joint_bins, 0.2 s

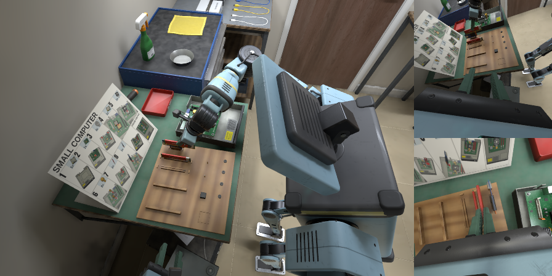R joints 135 30 -104 106 -108 73 80, 582 -111 112, 51 1 -86, 0 -100 -1, 5. L joints -33 102 77 100 -36 72 -93, 476 318 247, 15 -80 -58, -87 17 -46, 36. Torso joints 382. Base. Camera 366 412 911, 11 -57 -81, -98 -20 0

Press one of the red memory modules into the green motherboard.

130 153 127 144 125 129 121 0 128 128 128 128 128 128 128 83 128 128 128 128
